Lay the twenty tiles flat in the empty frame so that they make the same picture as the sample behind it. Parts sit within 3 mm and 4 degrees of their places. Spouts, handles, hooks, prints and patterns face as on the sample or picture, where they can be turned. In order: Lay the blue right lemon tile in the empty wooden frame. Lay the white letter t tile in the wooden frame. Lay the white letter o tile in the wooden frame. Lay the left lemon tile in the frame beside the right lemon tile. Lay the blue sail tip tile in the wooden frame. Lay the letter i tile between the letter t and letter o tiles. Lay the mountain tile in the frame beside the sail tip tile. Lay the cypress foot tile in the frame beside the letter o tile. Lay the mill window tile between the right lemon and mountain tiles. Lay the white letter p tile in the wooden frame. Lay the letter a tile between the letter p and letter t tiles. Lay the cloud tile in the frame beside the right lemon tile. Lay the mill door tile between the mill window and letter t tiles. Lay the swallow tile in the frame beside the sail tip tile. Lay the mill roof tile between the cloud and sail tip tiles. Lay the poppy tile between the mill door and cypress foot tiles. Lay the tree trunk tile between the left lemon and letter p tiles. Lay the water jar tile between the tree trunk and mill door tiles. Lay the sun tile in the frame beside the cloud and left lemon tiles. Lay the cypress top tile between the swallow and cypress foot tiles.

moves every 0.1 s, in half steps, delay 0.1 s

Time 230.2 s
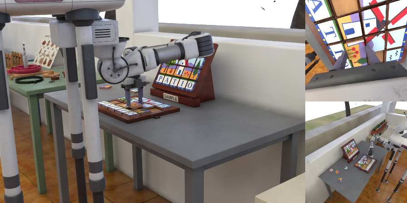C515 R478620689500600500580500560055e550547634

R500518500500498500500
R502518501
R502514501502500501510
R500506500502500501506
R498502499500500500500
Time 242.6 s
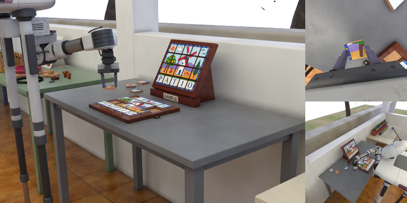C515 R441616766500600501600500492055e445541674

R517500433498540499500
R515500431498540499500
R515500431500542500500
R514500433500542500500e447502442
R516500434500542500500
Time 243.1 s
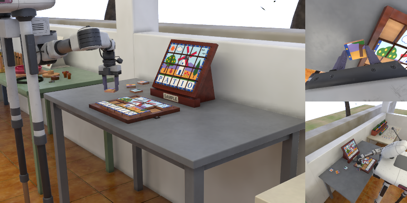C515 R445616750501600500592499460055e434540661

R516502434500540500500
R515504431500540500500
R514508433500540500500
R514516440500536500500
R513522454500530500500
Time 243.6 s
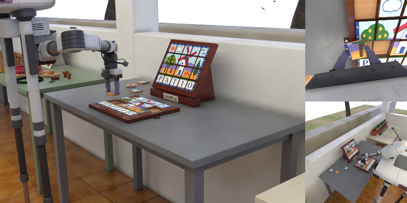C515 R449617733501600500571500430055e420540649

R508516472498518499500
R502506489
hold
hold
hold
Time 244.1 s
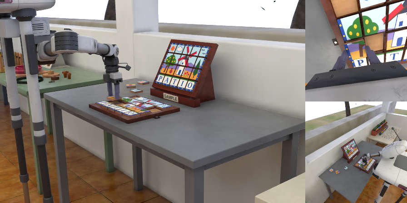C515 R450620727501600500561499421055e415541645

hold
R502500501
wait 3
R498512499
R496524500
R496526500
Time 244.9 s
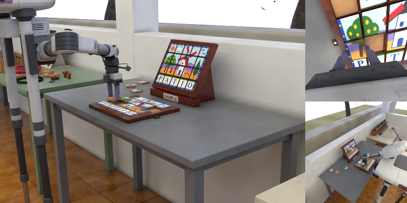C515 R450623727501600500561499421055e416542645

R498518499500500500510
R500510500502502501506
hold
R500502500500500500500
hold
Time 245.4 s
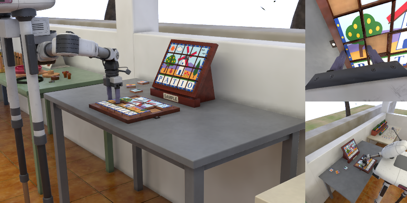C515 R450625727501600500560500420065e416544645

hold
hold
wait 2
R500478507
R503460518500502500504
R506460549500508500500
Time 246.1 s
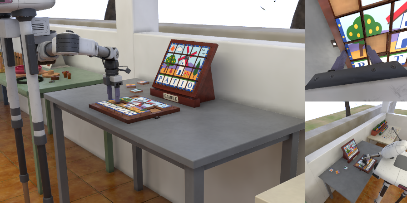C515 R450621728501600500560499420061e417541646

R512474581500512500500
R514486604500516500500
R516494612500516500500
R516498612500516500500
R515500614500516500500
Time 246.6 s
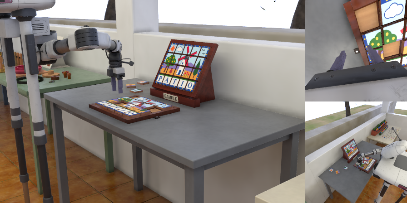C515 R453617750501600499551499414065e434539661

R517500615502518501500
R517500615502518501500
R518500613501516498500
R515500614501516498500
R515500614501516498500e538516607
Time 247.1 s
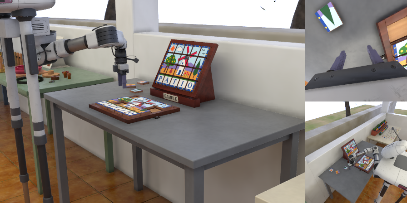C515 R457618782501600499536499407065e453540694

R515500614500516500500
R518500613500516500500
R517500615503516499500
R515502614503516499500
R516504612501516498500
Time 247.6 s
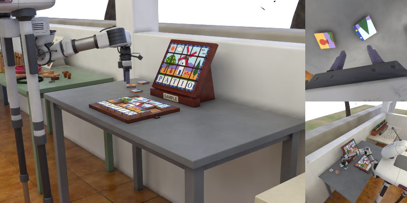C515 R460618809500600499523499403065e458544717

R516512605501516498500
R515522592501514498500
R511530564500510500500
R509532539500506500500
R504522517
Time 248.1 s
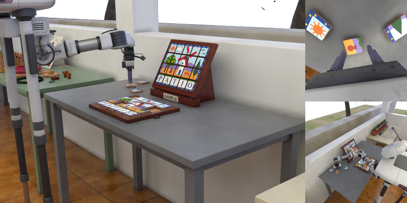C515 R463623832500600499511499401065e456550743

hold
hold
hold
hold
hold
R502508501501502498500
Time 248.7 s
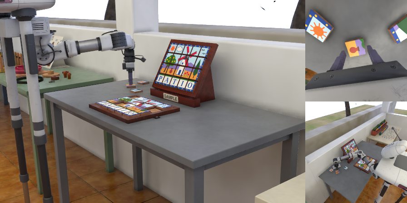C515 R463624833500600499511499401065e456551743

R502518501
R502520501500502500500
R500514500
R500508500
hold
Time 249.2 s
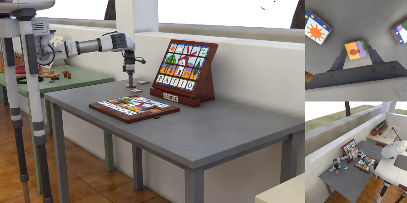C515 R464628833501600499510499400065e456552744

hold
R500500500500500500486
hold
hold
hold
hold
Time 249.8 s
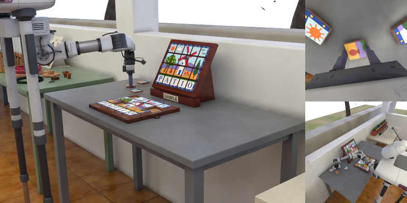C515 R464628833501600499510499400055e456552744

hold
R501498498500500500495
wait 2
R499500502
hold
R500500500
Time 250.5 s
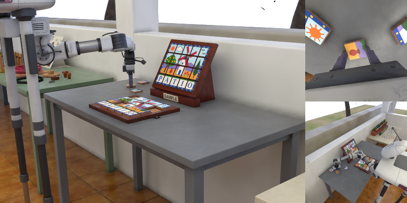C515 R464628833501600499510499400055e456552744

hold
hold
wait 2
R499474497
R500452493500496500500
R499440468500484500500
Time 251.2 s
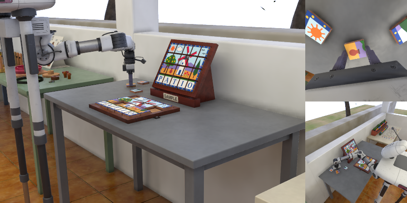C515 R464623832501600500511499401055e456550743

R497448441500470500500
R497464422500462500500
R497478420500460500500
R496492421499460502500
R496498421499458502500
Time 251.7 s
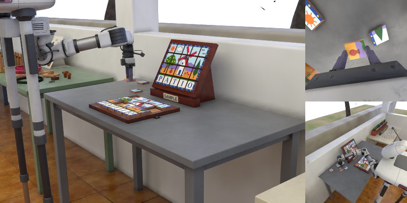C515 R463615816501600500537500407055e458544728

R496500421499458502500
R496500421500460500500
R497498422500460500500
R498500421498460499500
R497500420497460501500
